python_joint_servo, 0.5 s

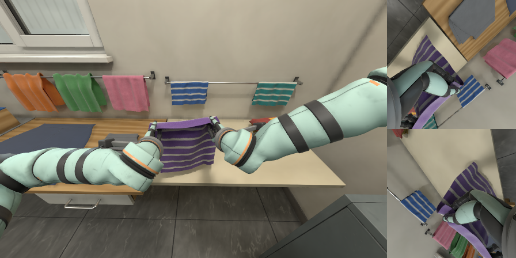R joints 140 52 -125 125 40 -64 -36, 590 -60 1044, 92 28 26, 25 8 -97, 0, tips 13 33 105, 18 43 106, 4 41 106. L joints 85 53 -59 133 67 -128 -48, 554 126 1044, 96 5 26, -26 -1 97, 0, tips 12 -31 105, 19 -42 106, 2 -41 106. Torso joints 160. Base. Head 0 23. Camera 210 2 1288, 80 0 -59, 0 -100 0
right.servo_j([2.452, 0.904, -2.178, 2.180, 0.696, -1.112, -0.635])
right.gripper.move(0.000)
right.move_thumb(0.013, 0.033, 0.105)
right.move_index(0.018, 0.043, 0.106)
right.move_middle(0.004, 0.041, 0.106)
left.servo_j([1.484, 0.924, -1.031, 2.314, 1.167, -2.229, -0.845])
left.gripper.move(0.000)
left.move_thumb(0.012, -0.031, 0.105)
left.move_index(0.019, -0.042, 0.106)
left.move_middle(0.002, -0.041, 0.106)
torso.move(0.160)
base.move(0.000, 0.000, 0.000)
head.move(0.000, 0.399)

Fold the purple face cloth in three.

right.servo_j([2.458, 0.908, -2.177, 2.189, 0.700, -1.119, -0.632])
right.move_thumb(0.015, 0.056, 0.096)
right.move_index(0.016, 0.028, 0.099)
right.move_middle(0.004, 0.033, 0.102)
left.servo_j([1.487, 0.925, -1.030, 2.322, 1.176, -2.242, -0.834])
left.move_thumb(0.015, -0.054, 0.096)
left.move_index(0.016, -0.027, 0.098)
left.move_middle(0.004, -0.034, 0.102)
base.move(0.001, 0.000, -0.001)
head.move(-0.002, 0.399)
